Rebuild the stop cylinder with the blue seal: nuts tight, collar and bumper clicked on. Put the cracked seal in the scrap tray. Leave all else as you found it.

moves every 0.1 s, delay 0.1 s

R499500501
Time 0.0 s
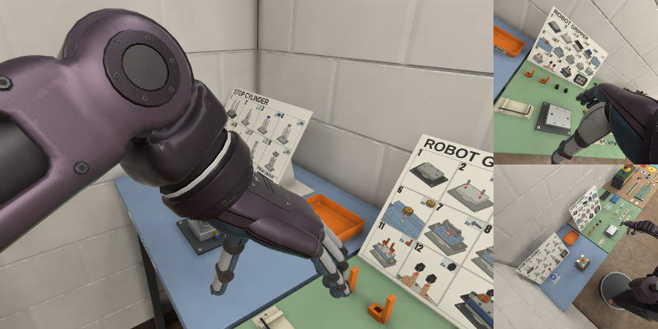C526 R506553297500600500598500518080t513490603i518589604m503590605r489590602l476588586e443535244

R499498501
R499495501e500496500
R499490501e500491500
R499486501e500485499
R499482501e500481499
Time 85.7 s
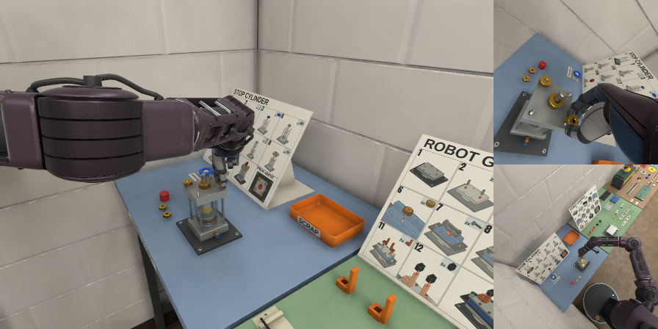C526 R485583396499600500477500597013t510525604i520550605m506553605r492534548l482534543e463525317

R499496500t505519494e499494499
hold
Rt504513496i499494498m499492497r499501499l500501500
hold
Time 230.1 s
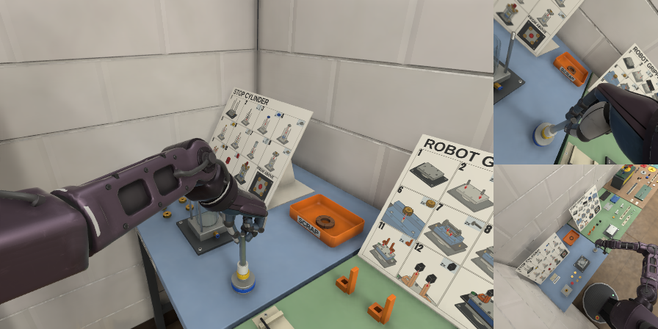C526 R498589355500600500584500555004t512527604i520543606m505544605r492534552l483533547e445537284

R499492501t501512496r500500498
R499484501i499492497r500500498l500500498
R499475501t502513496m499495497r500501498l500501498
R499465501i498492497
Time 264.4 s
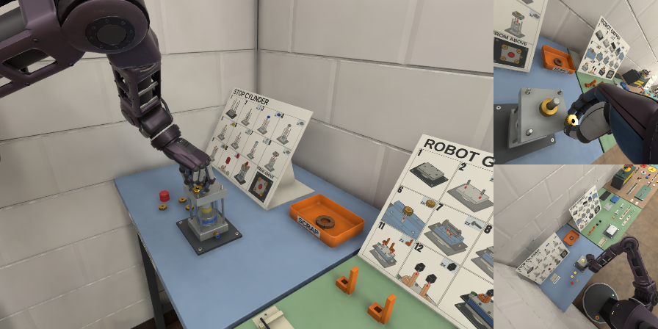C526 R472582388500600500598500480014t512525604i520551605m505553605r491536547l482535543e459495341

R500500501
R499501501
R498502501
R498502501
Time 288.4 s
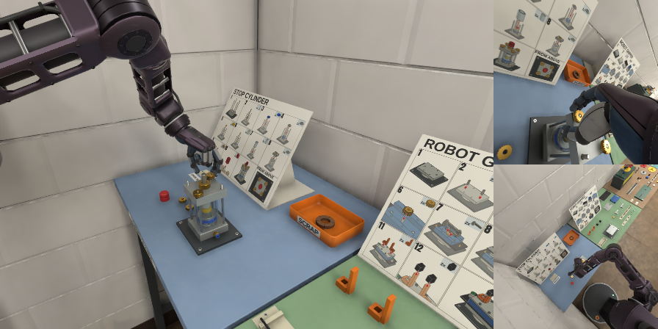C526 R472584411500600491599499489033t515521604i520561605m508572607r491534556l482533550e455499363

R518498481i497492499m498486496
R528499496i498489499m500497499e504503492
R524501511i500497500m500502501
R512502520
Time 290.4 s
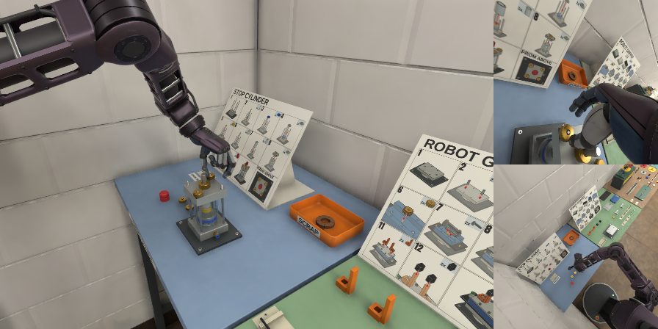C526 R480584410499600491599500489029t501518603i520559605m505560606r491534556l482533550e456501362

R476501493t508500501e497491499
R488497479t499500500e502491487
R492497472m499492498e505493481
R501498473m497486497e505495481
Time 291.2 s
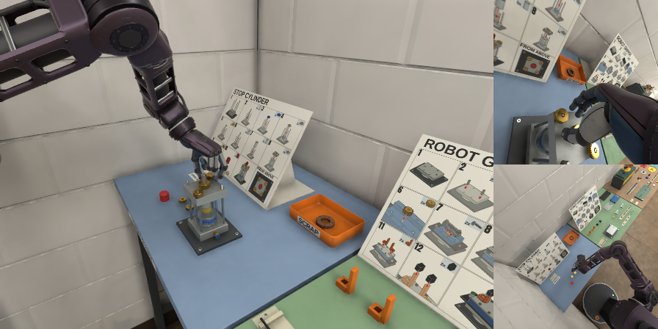C526 R478584404499600492599500489027t513519604i520561606m505556604r491534556l482533550e457498357

R503502525i500501500m501505502
R496501522t506502501m500503501
R488501515t514504501
R485504505500498499500t515503501
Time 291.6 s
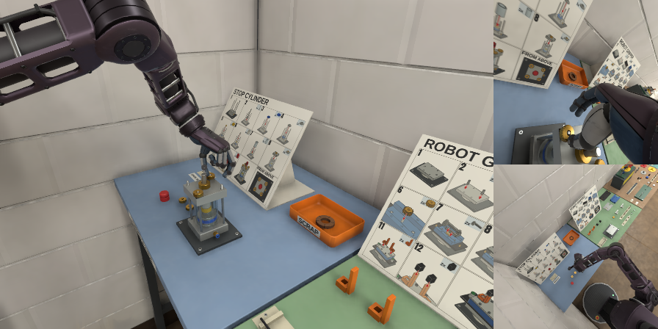C526 R481584410499600491599500489030t502517603i520560605m506560605r491534556l482533550e456501362

R489504501500494500500t515500501
R495500498500490500500t503500500
R497498497500485500500t497499500
R497498496500481499500e507501480
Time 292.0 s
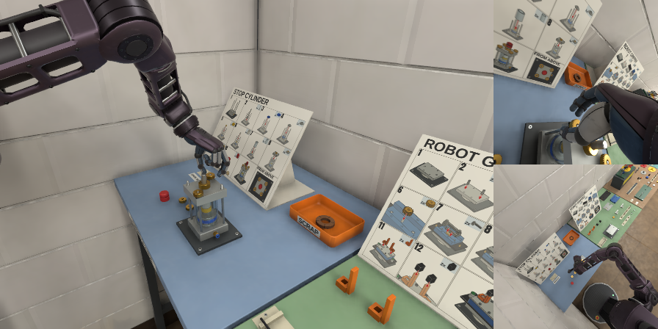C526 R477585412499600491600500496028t517519604i520560605m505560605r491534556l482533550e456500362

R498499496500479500500e509504475
R498500496501480500500e510508473
R498499497501480500500e511514470
R498499497500480500500e511517468
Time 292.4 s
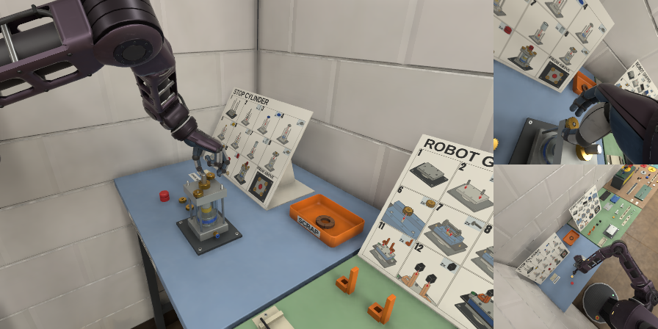C526 R477585410502600491597500523029t513519604i520560605m505560605r491534556l482533550e459501353

R498499497500480500500e509517469
R498500497500482500500
R498500498500486500500e504510480
R498499499500490500500
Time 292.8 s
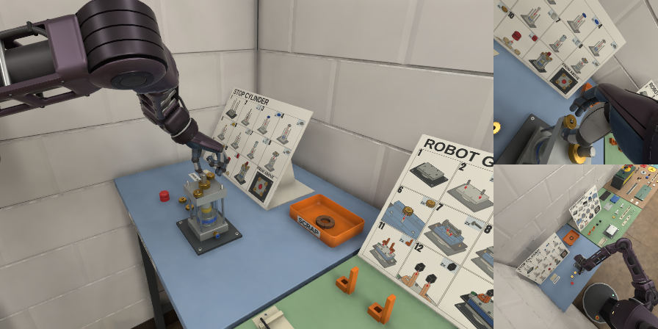C526 R476584409504600492588500548029t513519604i520560605m505560605r491534556l482533550e463507342

hold
R499499500
hold
hold
R499501501
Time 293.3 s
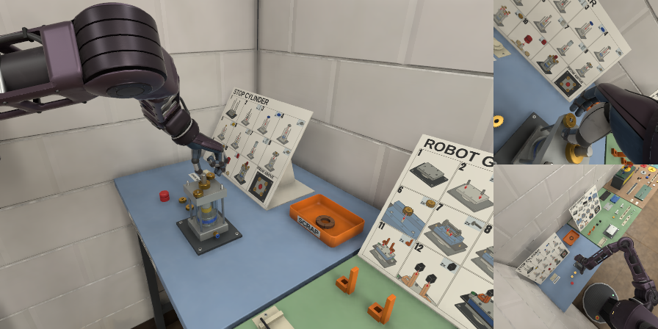C526 R476584408505600493583500555029t513519604i520560605m505560605r491534556l482533550e463509338

R500501502500501500500
hold
R499500501
hold
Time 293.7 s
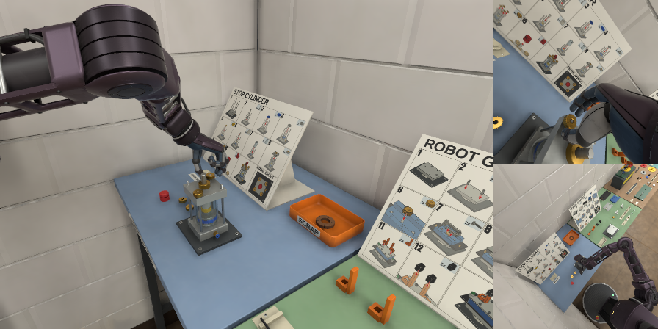C526 R477585409505600493584500555029t513519604i520560605m505560605r491534556l482533550e464509339

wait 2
Rt499504500i500496500m500495500
hold
Ri500496500m500495500
Rt500504500i500496500m500495500
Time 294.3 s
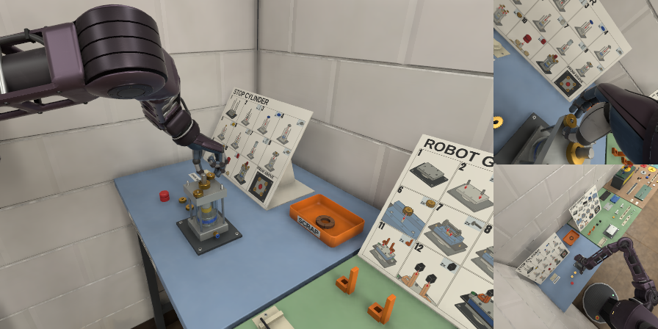C526 R477585409505600493584500555022t513521604i520557605m505556605r491534556l482533550e464509339

Rt500499500i500496500m500495500
Ri500496500m500495500
Ri500496500m500499500
Ri500496500
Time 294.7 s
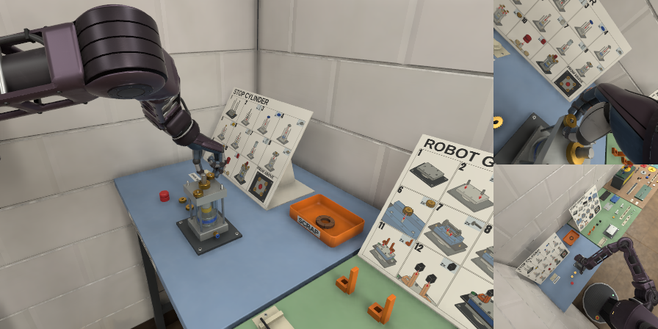C526 R477585409505600493584500555018t512521604i520553605m505551606r491534556l482533550e464509339

Ri500495500
Rt501507499i500497499m500495498
Rt502518495i499492497m500490496r500500498l500500498
Rt502522493i498490496m500489495
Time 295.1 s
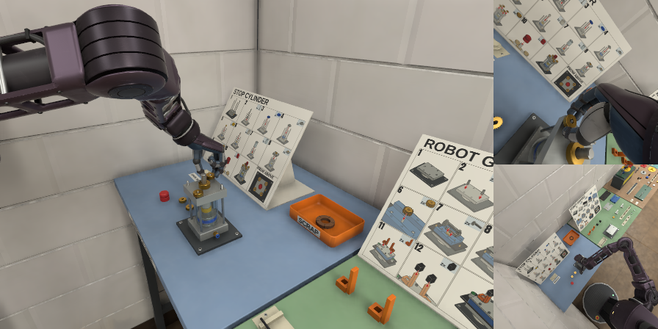C526 R477585409505600493584500555016t513522604i520551606m505551605r491534556l482533550e464509339

R498499500500507500500t502524491i498489495m499488494r500500497
R498499500500520500500t502523492l501500498
R498499501500531500500r500500498e498501525
R499499501500535500500r500500498l501500498e494492533
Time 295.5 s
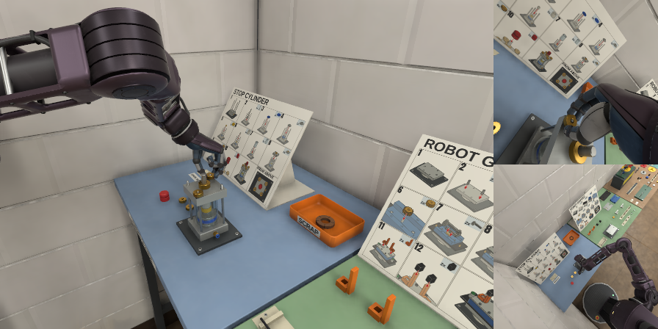C526 R477585409503600492592500540013t512524604i521549605m505550605r491534553l482533547e464510341

R499499500500535500500t505525490i497489496m500486493r500500498l500500498e489482539
R499499500500536500500t507528488i497487495m500484492r500500498e485478541
R499499500499529499500t509524491i497489496m500486493r500500498l500500498e486483534
Rt511527488i497488495m499484491r500500498
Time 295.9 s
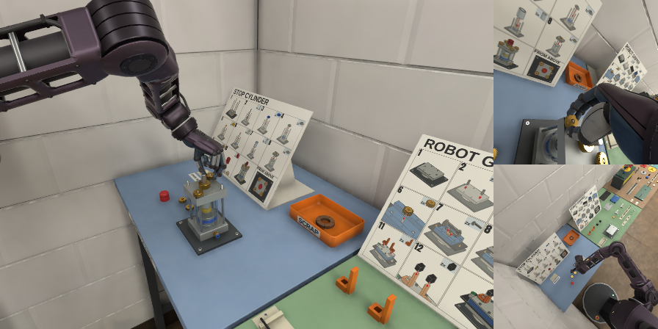C526 R477585409499600492600501493011t506525603i521548604m506551605r492533550l482533545e460505355

R498498499500505500500t513530486i496488495m498481490r500501498l500501498
R498499499500501500500m497480489
Rt514530486i496487494r500501499
Rt511523491i498490496m500485493
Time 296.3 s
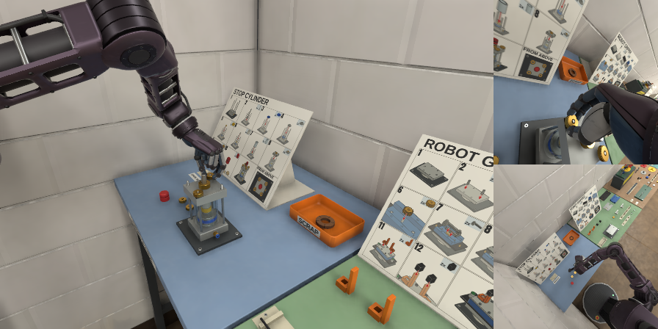C526 R477585409499600492599500484011t506526603i520548605m504551605r492534548l482534543e458503360

Rt504508498i500496499m500495498
Rt500499500i500501500m500501500
Rt499497500i500503500m499503500r500499501
Rt500495500i500505500m500505500
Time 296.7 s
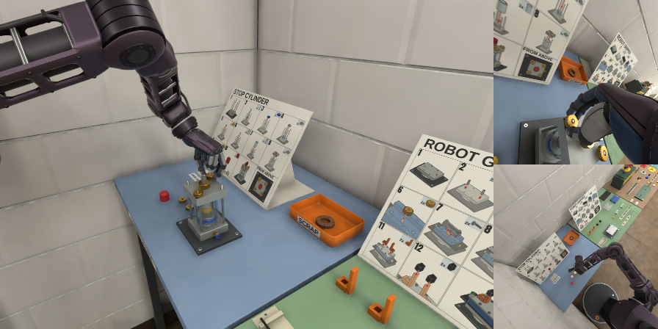C526 R477585409499600491599500484014t506524603i521549605m505553606r492534548l482534543e458503360

Rt503493500i499510500m500507499r500500503l501498502
Rt505496501i499510500r500500503l500499504
Rt505499501i499506500m500503500r500499503
R499499501500499500500i499501500r500500504l500500503
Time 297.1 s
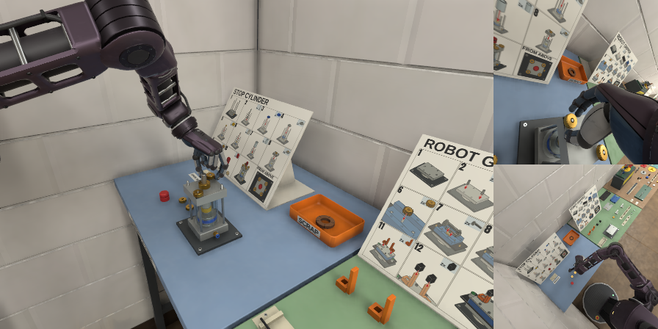C526 R477585408499600491599500484028t509518604i520560605m505560605r492534551l482533546e458503360

R499499501500494500500t502501500
R499499500500486500500r500501503
R498499500500473500500t501500500l500500501
R498499500500462500500l500500501e509503467
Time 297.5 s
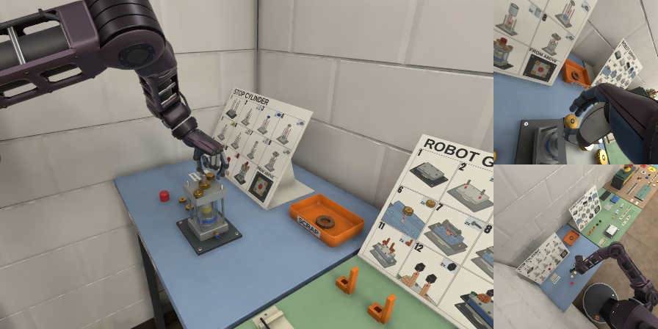C526 R477585409500600491600500497027t512520604i520559605m505560606r492534555l482533548e458502358

R497500500500456500500l500500501e514517453
R498500499500457500500l500500502e513523451
R499499499501472500500
R499499500501488500500
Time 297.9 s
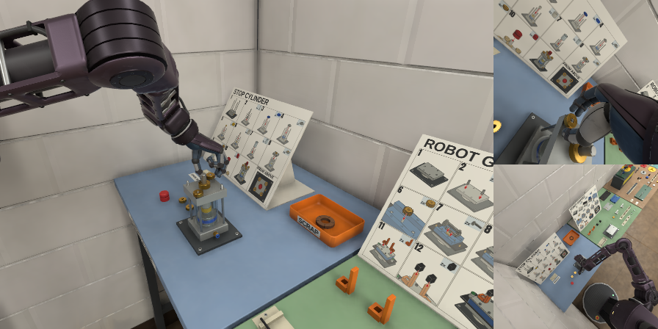C526 R477585408504600492586500551027t512519604i520559605m505560606r492534555l482533550e463507343

hold
R498500502
hold
Rt500504500i500496500m500494499
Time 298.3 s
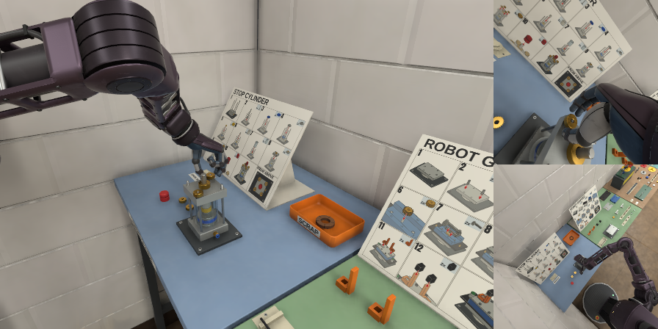C526 R476585409505600493584500555027t512519604i520559605m505560606r492534555l482533550e463508340

hold
Rt500504500
Rt500504500i500496500m500495500
Rt500499500
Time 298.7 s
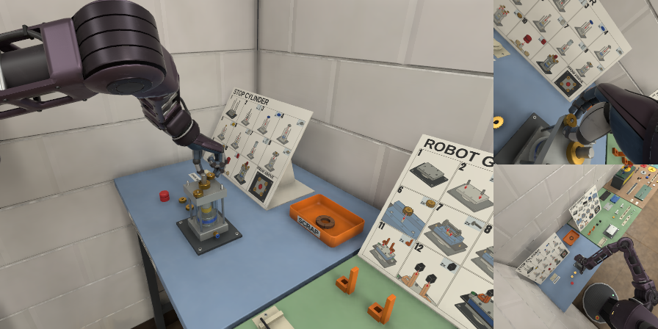C526 R477585408504600493584500555019t512522604i520555605m505554605r492534555l482533550e463508339

Ri500496500m500496500
Ri500496500m500501500
Ri500496500
Rt501509498i500497499m500496498
Rt503526492i498490496m499487495r500500498l501500498
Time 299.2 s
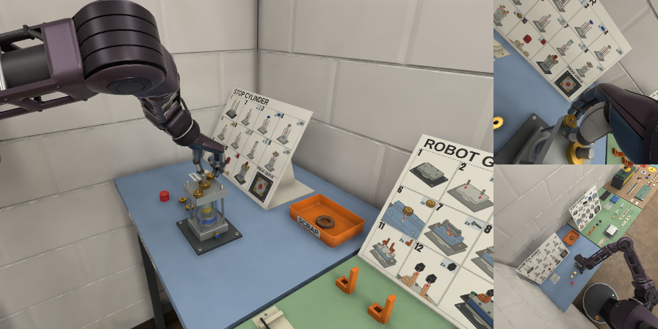C526 R477585409504600493584500555018t512521604i520552605m505553605r492534555l482533550e463508340

Rt503528490i498488495m499486494
Rt504528488i498486494m499486494r500500497
R499499501500508500500t505529487i498485494m500486493l501500498
R499499501500523500500t505531486i497484493m500484492r500500498
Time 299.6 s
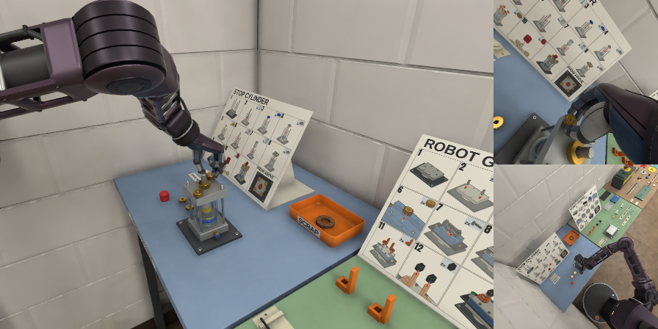C526 R477585408505600493584500555013t511525604i520551605m505550605r492534553l483533548e463508340

R499500501500535500500r500500498l500500498e498502527
R498500501499540500500t507534482i496483492m497482490r500500498l500500498e493493538
R498499501499533500500t511538479i496482492m497479489r500500498l500500498e491488534
R498499500499518499500t515541475i496481491m496477486r500500498l500500498
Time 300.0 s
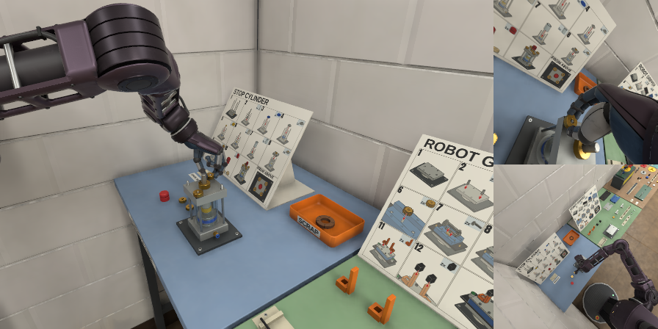C526 R477585409501600492598501518011t506526603i520548604m507551605r492534551l483533546e462508349

R498499499500506499500m498476486r500500498
Rt518537477i494481490l500501498
Ri495479489r499501498
Rt520537477
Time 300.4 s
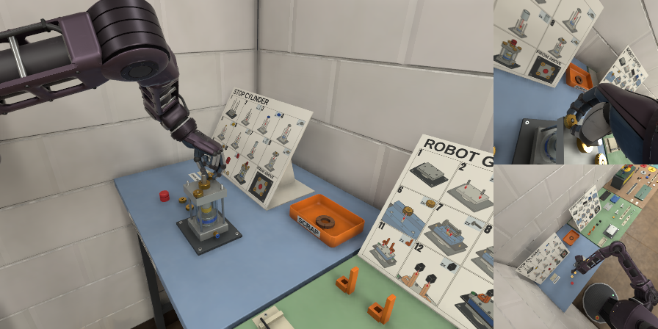C526 R477585408501600491600500502006t503529602i521549604m504549605r492534549l482534544e460506354

R499498501
Rt511521492i497489495m500489494
Rt500501500i501500500m500499500r501499501
Rt500498500i500502500m500502500
Rt500497500i500504500m500504500
Rt503491500i500510500m500510499r500500501l500500501
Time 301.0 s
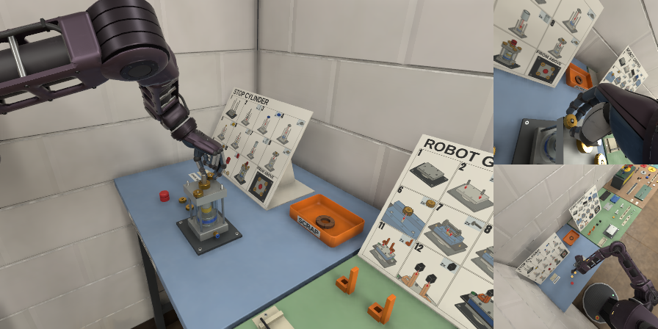C526 R477585408501600491600500502012t503526603i522550605m504551605r492534548l482534543e460506354

Rt508489501i499513500m501512499r500500502l500499503
Rt509490501i498509500m501509500r499500504
Rt506496501m501503500l500499504
Rt503500501i499500501m500500501r500499503
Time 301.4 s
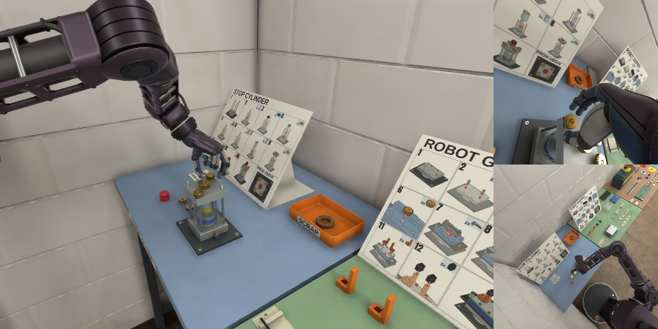C526 R477585409500600491600500502034t510516604i521562605m505562605r492533551l482533546e460506354

Rr500500502l500500503
R498493500r500500502e498492500
R498482501e494480501
R495473503501496500500r500500501l500500501e492473498
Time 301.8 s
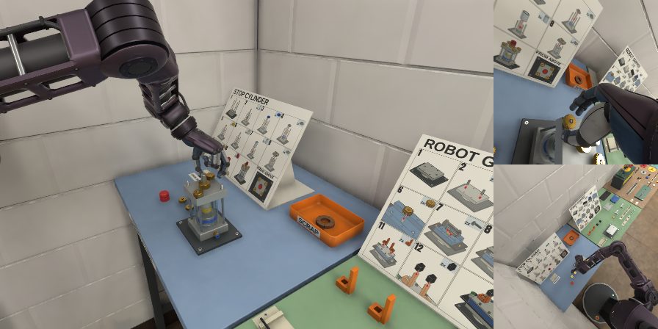C526 R477583408500600491600500502033t512516604i520562606m505562605r492533554l482533549e460505354

R489473508501489501500r500500501e493477494
R484479510501483501500e496484491
R482489512502480501500e500495491
R483496513502479501500e503502490
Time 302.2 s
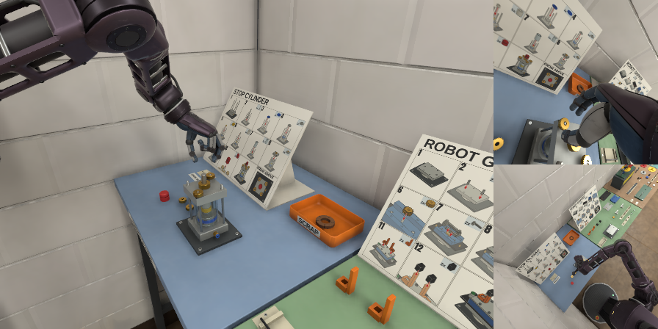C526 R473574411501600493598501518032t512517604i520562606m505562605r492533555l482533550e458496352

R483500513502479501500
R483501513502480501500
R482504512503480501500
R482511512503480501500
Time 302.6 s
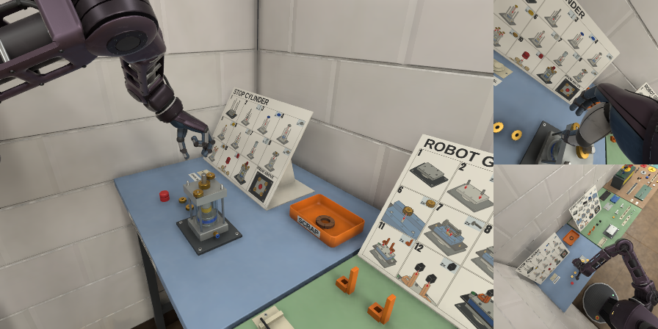C526 R466574416501600496589501545032t512517604i520562606m505562605r492533555l482533550e459497349

R482520512502480501500
R484532512502482501500e506522506
R487546510502486501500e509535506
R491556506501491501500
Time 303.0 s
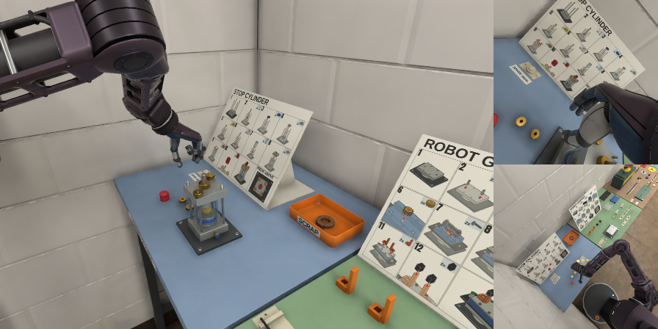C526 R460584421500600499575500567032t512517604i520562606m505562605r492533555l482533550e461503350

R496559503501495500500e508554504
R498553501e505553501
R499542499
R499527499
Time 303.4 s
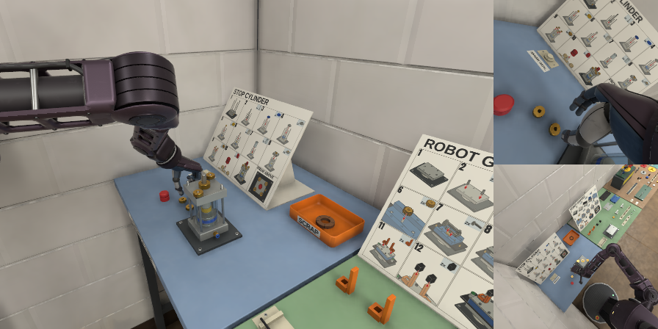C526 R459606422500600500570500571032t512517604i520562606m505562605r492533555l482533550e463522352

hold
R499502501
hold
hold
R498507500
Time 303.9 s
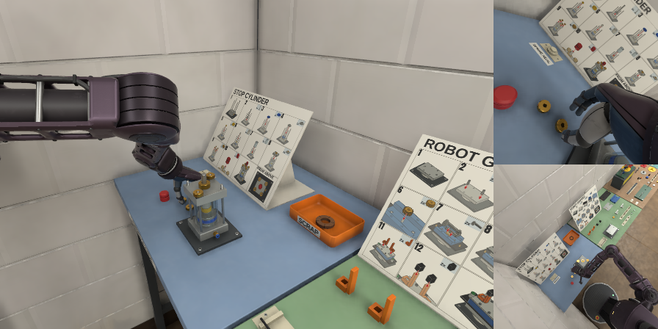C526 R459610422500600500570500571032t512517604i520562606m505562605r492533555l482533550e463529352

R497514500
R496517500
R498515500
R499510500
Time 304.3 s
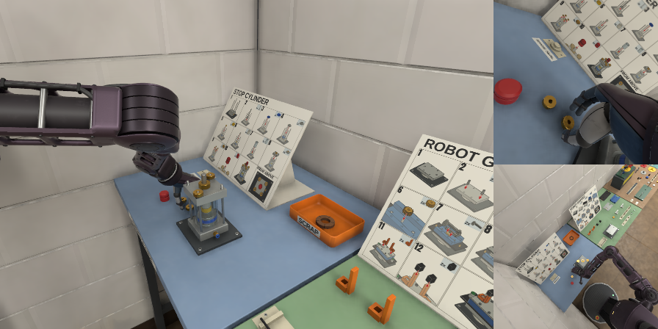C526 R458616422500600500570500571032t512517604i520562606m505562605r492533555l482533550e463533353

hold
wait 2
Rt501505500i500494500m500495500
hold
Ri500493500m500495500
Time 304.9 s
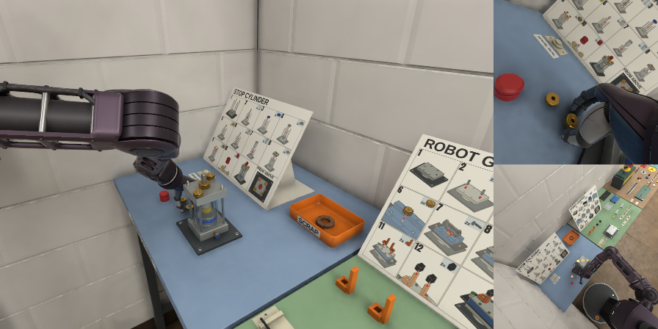C526 R458617422500600500570500571031t512517604i520561606m505561605r492533555l482533550e463535353

Rt500504500i500493500m500495500
Rt500504500i500493500m500495500
Rt500504500i500493500m500495500
Rt500502500i499496500m500494500
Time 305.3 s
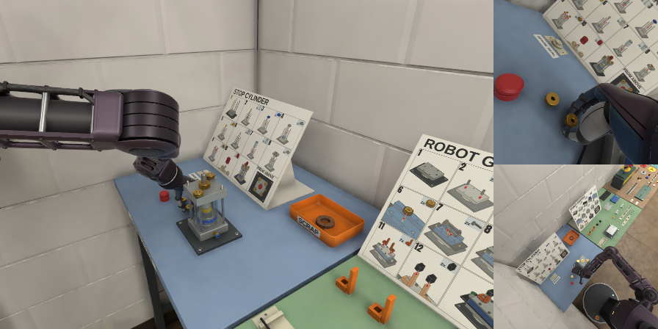C526 R458617421500600500570500571018t513523605i521552606m505554606r492533555l482533550e463535353

Ri499497499m500499500
Rt501507498i499496498m500498498
Rt501512497i499494498m500497498r500500498l501500498
Rt501514496i499493498m500495498
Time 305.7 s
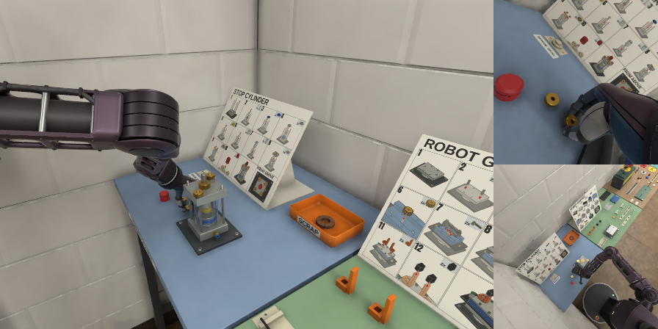C526 R458617422500600500570500571016t513522605i520550606m505552606r492533555l482533550e463535353

Rm500495498r500500497
R498493501i498492497m500494497l501500498
R498481501r500500498e502484499
R499465501r500500498l500500498e503470497
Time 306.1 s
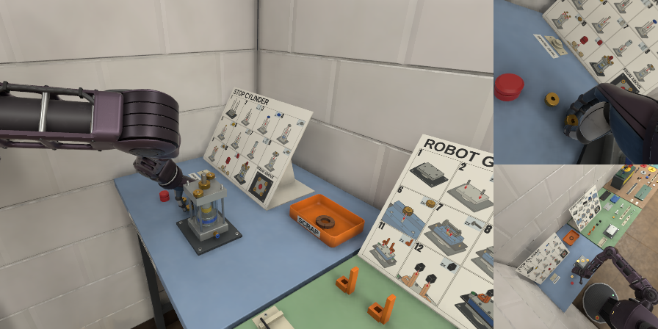C526 R458617421500600500570500571014t512524604i521549606m505552605r492533552l483533548e463534353

R499451500
R499442500r500500498l500500498
R499440500e498455491
R503440496499498500500
